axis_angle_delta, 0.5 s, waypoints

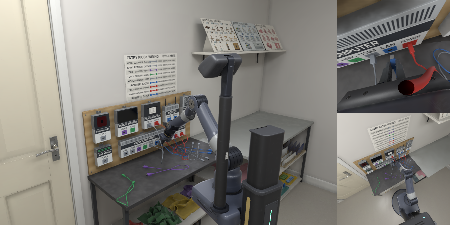R 720 77 96, 58 16 -80, 26 -96 -1, 14. Base. Camera -828 842 820, 85 -46 -27, -48 -88 0

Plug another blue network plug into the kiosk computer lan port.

position: 0.6 0.2 0.1; gripper: 0.0
base: 0.0 0.0 0.0
